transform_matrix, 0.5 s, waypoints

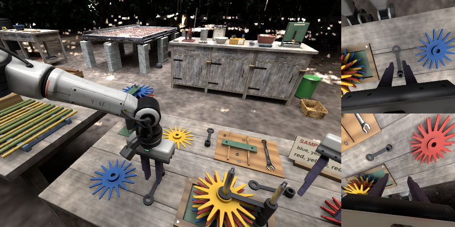R 486 -251 119, -28 17 -95, -51 -86 0, 66. L 433 198 64, 0 0 -100, 1 100 0, 30. Base. Camera 153 31 530, 78 30 -55, 35 -94 0
right matrix: 0.816 -0.509 -0.275 0.486 -0.481 -0.861 0.166 -0.251 -0.321 -0.003 -0.947 0.119; gripper: 0.066
left matrix: -1.000 0.008 -0.002 0.433 0.008 1.000 0.002 0.198 0.002 0.002 -1.000 0.064; gripper: 0.030
base: 0.000 0.000 0.000

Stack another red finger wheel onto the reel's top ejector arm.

right matrix: 0.849 -0.526 -0.049 0.516 -0.525 -0.850 0.031 -0.376 -0.058 0.000 -0.998 0.091
left matrix: -1.000 0.008 -0.002 0.434 0.008 1.000 0.002 0.198 0.002 0.002 -1.000 0.063
